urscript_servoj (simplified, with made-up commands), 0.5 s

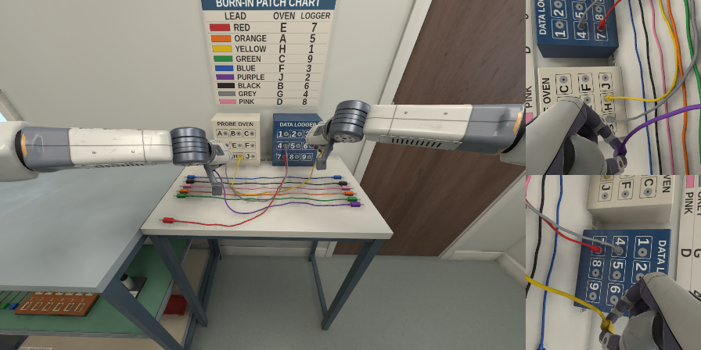R joints 124 39 -117 99 62 -54 14, 677 -205 132, 49 -52 -70, 72 69 0, 2, tips 15 35 123, 16 58 124, 7 45 63, -10 43 56, -22 42 51. L joints 119 39 -113 110 53 -61 24, 633 168 92, 50 50 -71, -70 71 1, 0, tips 15 -36 124, 16 -57 125, 7 -45 63, -10 -42 57, -22 -42 51. Torso joints 519. Base. Head 0 34. Camera 138 0 399, 83 0 -56, 0 -100 0
right: servoj([2.1591, 0.6808, -2.0440, 1.7287, 1.0796, -0.9487, 0.2404])
right: rq_move(251)
right: set_thumb([0.015, 0.035, 0.123])
right: set_index([0.016, 0.058, 0.124])
right: set_middle([0.007, 0.045, 0.063])
right: set_ring([-0.010, 0.043, 0.056])
right: set_little([-0.022, 0.042, 0.051])
left: servoj([2.0736, 0.6880, -1.9782, 1.9147, 0.9313, -1.0634, 0.4109])
left: rq_move(255)
left: set_thumb([0.015, -0.036, 0.124])
left: set_index([0.016, -0.057, 0.125])
left: set_middle([0.007, -0.045, 0.063])
left: set_ring([-0.010, -0.042, 0.057])
left: set_little([-0.022, -0.042, 0.051])
set_torso([0.519])
set_base([0.000, 0.000, 0.0000])
set_head([0.0010, 0.5993])

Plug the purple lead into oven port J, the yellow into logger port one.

right: servoj([2.1529, 0.6488, -1.9579, 1.6414, 1.3973, -0.7200, -0.2435])
right: rq_move(254)
right: set_thumb([0.016, 0.048, 0.120])
right: set_index([0.018, 0.045, 0.120])
right: set_ring([-0.011, 0.043, 0.056])
right: set_little([-0.022, 0.042, 0.050])
left: servoj([2.0037, 0.5886, -1.9743, 1.6788, 1.1380, -0.6477, -0.0400])
left: rq_move(254)
left: set_thumb([0.018, -0.052, 0.119])
left: set_index([0.019, -0.042, 0.119])
left: set_ring([-0.011, -0.042, 0.056])
set_base([0.000, 0.000, 0.0003])
set_head([-0.0010, 0.5998])
